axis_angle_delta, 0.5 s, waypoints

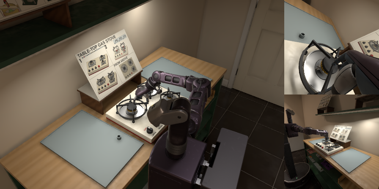R 421 -464 917, 3 2 -100, 82 57 4, 46, tips 12 -1 105, 12 79 105, 5 37 53, -9 35 47, -18 35 43. Base. Camera -84 494 1873, 35 -69 -64, -89 -46 0

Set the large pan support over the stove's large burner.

position: 0.0 0.0 -0.6; rotation: 0.57 -0.82 0.02 0.3; gripper: 3.1; thumb: 0.2 3.7 -0.4; index: 0.3 -3.7 -0.5; middle: 0.0 0.0 0.0; ring: 0.0 0.0 0.0; little: 0.0 0.0 0.1
base: 0.0 0.0 0.0
